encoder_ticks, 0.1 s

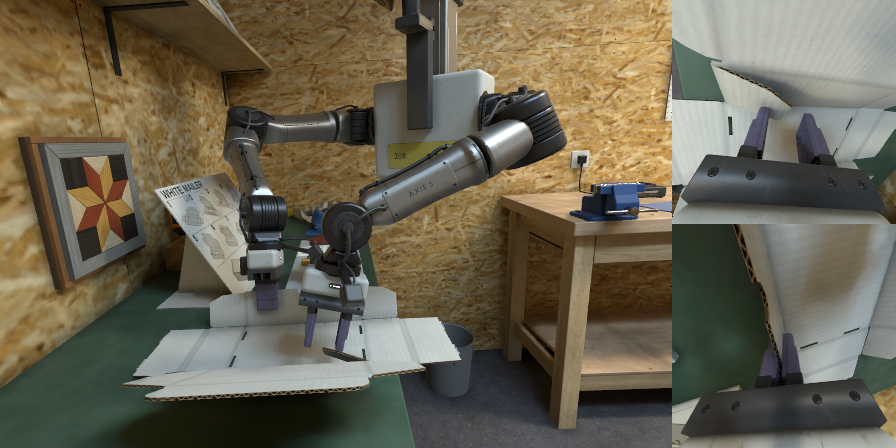R joints 93 23 -124 83 89 -44 -61, 614 -121 43, 23 14 -96, 81 53 26, 2. L joints 86 12 -113 62 88 -53 87, 679 57 52, 27 -10 -96, 51 -83 24, 36. Torso joints 379. Base. Camera 1082 357 343, -81 -54 -22, -54 84 -6
3108,2313,637,2990,3058,1543,1357,2,3027,2184,762,2752,3050,1450,3041,36,379,0,0,2048

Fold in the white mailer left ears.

3107,2312,637,2989,3061,1540,1351,0,3075,2244,750,2907,3006,1442,3095,36,379,0,0,2048
